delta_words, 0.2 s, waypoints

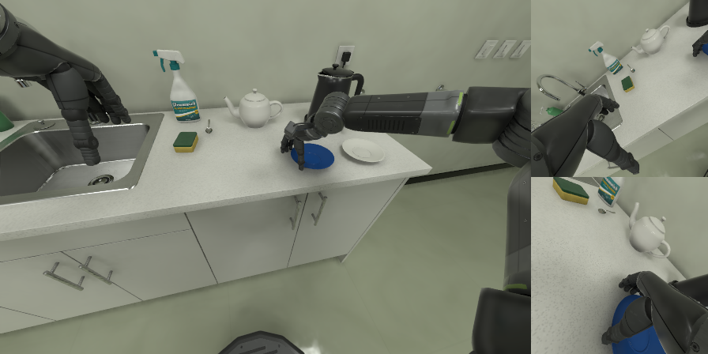R 100 373 493, 0 100 0, -45 0 89, 88, tips 14 -5 125, 21 99 125, 4 99 125, -12 99 122, -28 99 105. L -237 150 250, 0 100 0, 22 0 -98, 96, tips 15 12 123, 21 -106 124, 4 -106 125, -13 -107 122, -28 -104 102. Camera 1306, 2 69 73, 100 -3 0

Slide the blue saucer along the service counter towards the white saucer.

R left 10 up 20 ccw 1 open 1t501500499i500500500m500500500r500500500l500500500 L right 0
